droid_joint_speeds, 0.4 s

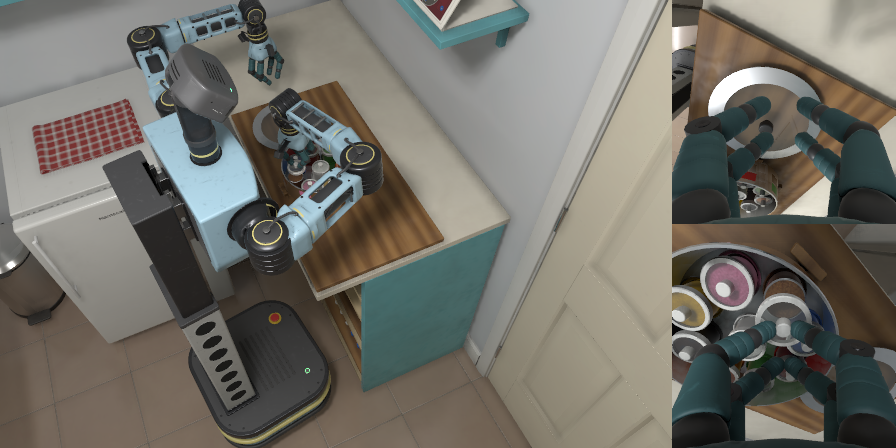R joints 91 -9 -96 92 -95 82 159, 332 151 112, 9 6 -99, -53 85 0, 10, tips 19 -13 131, 19 13 131, -19 8 129, -19 -7 129. L joints 95 91 -93 101 -84 89 27, 409 467 150, 4 -11 -99, 95 30 0, 21, tips 18 18 131, 19 -19 131, -19 -18 131, -19 18 131. Torso joints 752. Base. Camera -129 -873 1337, 28 51 -81, 85 -53 -4

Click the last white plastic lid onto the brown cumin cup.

[-0.07, 0.02, -0.10, 0.08, -0.09, -0.08, 0.09, 1.00, 0.000, 0.000, 0.000, 0.000, 0.000, 0.000, 0.000, 0.000, 0.000, 0.000, 0.000, 0.000, 0.00, 0.00, 0.00, 0.00, 0.00, 0.00, 0.00, 0.81, 0.000, 0.000, 0.000, 0.000, 0.000, 0.000, 0.000, 0.000, 0.000, 0.000, 0.000, 0.000, 0.000, 0.000, 0.000, 0.000]
